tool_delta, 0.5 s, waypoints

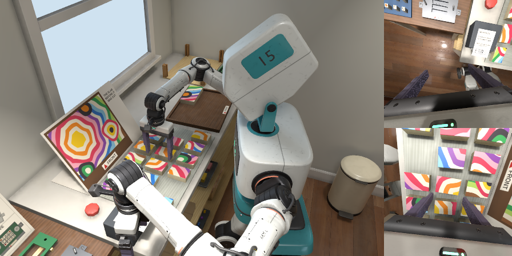R -134 878 970, 0 100 1, -92 0 40, 94. L -142 752 467, 0 100 0, 7 0 100, 128. Base. Camera 1805, 0 61 79, 100 -1 0

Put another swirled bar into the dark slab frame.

R535495505500501501500 L500500500500500500500 B500500500
